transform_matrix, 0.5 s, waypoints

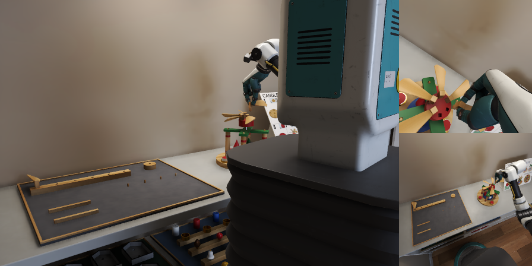R 523 -471 1070, -3 -2 -100, 97 -25 -2, 1, tips 15 35 124, 16 58 125, 6 44 67, -10 41 59, -21 41 54. Base. Camera -248 575 1205, 70 -69 -20, -70 -71 0
matrix: 0.246 0.969 -0.030 0.523 0.969 -0.247 -0.018 -0.471 -0.025 -0.025 -0.999 1.070; gripper: 0.001; thumb: 0.015 0.035 0.124; index: 0.016 0.058 0.125; middle: 0.006 0.044 0.067; ring: -0.010 0.041 0.059; little: -0.021 0.041 0.054
base: 0.000 0.000 0.000

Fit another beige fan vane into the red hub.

matrix: 0.236 0.969 -0.075 0.525 0.970 -0.240 -0.047 -0.468 -0.064 -0.062 -0.996 1.046; gripper: 0.000; thumb: 0.016 0.041 0.123; index: 0.017 0.052 0.124; ring: -0.010 0.042 0.059; little: -0.021 0.040 0.054
